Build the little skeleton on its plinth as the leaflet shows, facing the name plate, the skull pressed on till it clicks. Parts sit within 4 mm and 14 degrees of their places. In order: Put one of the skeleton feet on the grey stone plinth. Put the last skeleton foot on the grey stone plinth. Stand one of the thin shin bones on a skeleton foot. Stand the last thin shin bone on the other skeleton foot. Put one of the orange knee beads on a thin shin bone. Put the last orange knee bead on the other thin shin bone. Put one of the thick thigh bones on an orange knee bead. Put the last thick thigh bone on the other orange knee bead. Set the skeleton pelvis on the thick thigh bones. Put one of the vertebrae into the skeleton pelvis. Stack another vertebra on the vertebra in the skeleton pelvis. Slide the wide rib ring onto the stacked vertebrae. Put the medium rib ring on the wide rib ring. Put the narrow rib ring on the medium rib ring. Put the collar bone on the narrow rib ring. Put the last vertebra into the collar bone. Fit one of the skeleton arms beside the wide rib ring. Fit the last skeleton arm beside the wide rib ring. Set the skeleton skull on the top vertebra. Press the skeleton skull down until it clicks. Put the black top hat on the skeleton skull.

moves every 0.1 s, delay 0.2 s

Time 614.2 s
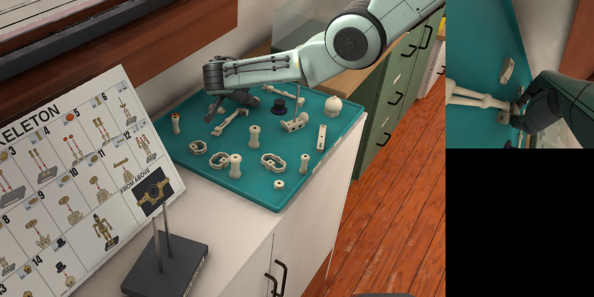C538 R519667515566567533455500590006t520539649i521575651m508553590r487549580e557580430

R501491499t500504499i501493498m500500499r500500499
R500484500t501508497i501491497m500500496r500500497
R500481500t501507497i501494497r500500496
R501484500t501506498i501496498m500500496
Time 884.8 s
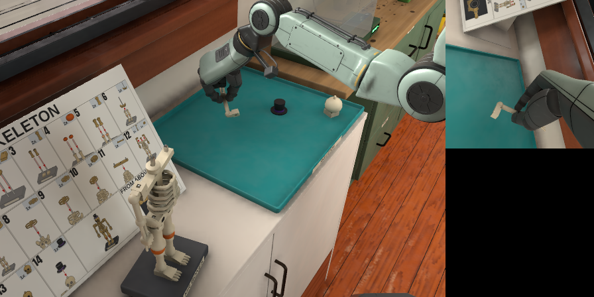C538 R500646484512590543402516494000t519544649i522568651m508553580r487550570e588596412

R500495483510488492500
R499495483510487492500
R499494484509487492500
R500495484509488492500
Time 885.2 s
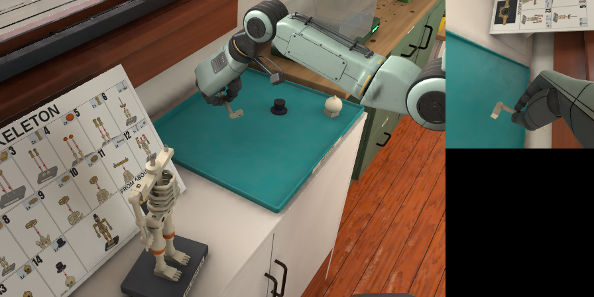C538 R500643477513580559407530479000t519544649i522568651m508553580r487550570e590597408

R500495483509488492500
R499495483509488492500
R499495483510488491500
R500496483510488491500t502507498
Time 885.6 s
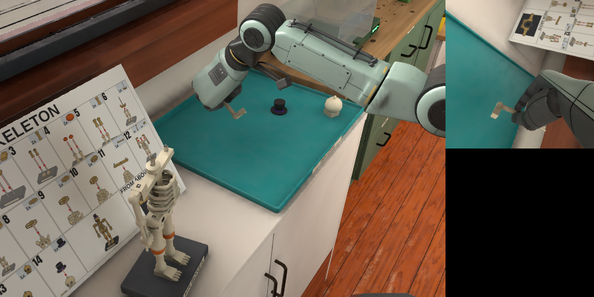C538 R499640471509569572417545468000t519544649i522568651m508553580r487550570e592597404

R500496484509488491500
R500495484509488491500
R500495484509488491500
R500496484509488491500
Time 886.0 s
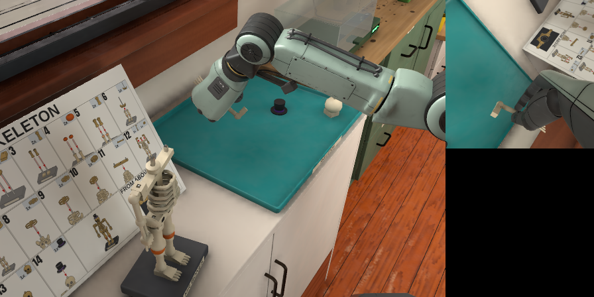C538 R499638464503556583431561461000t520544649i522568651m508553580r487550570e594598401

R501496484509488491500
R500496484509488491500
R500495484509488491500
R501496485509489491500
